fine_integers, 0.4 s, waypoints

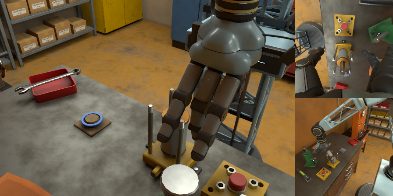R 622 206 1091, 0 1 -100, 100 -2 0, 118, tips 0 -74 176, 30 125 157, 0 67 178, -30 125 157. Base. Camera 1010 342 1398, -65 -49 -58, -61 79 0
62217,20649,109063,-22353,-22007,-105,11797,0,-7391,17608,3034,12475,15696,0,6736,17796,-3034,12516,15660,0,0,0

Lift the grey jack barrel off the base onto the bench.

62181,16417,108815,-22347,-22034,-70,8978,0,-6193,17611,3034,12436,15731,0,4901,17788,-3034,12450,15717,1,0,4
